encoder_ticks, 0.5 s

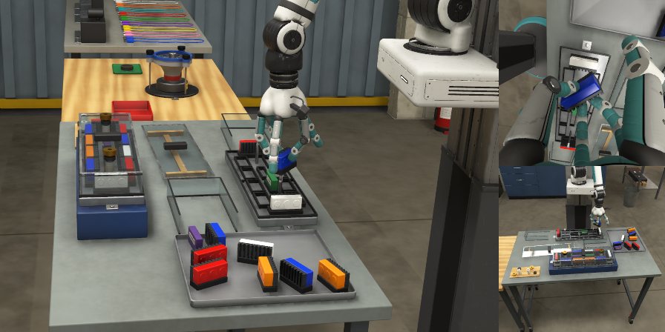R joints -23 28 127 5 28 57, 423 165 996, -6 2 -100, 78 -63 -6, 24, tips 0 -20 146, 89 -29 145, 11 16 146, -12 17 146, -98 -32 141. Torso joints 836. Base. Camera 697 1819 1583, -11 -93 -35, -99 10 5
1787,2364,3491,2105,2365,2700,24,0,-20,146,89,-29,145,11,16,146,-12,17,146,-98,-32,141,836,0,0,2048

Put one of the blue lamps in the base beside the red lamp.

1941,2365,3491,2102,2389,3065,9,0,-3,137,89,-28,145,6,2,138,-7,4,139,-100,-32,139,836,0,0,2048
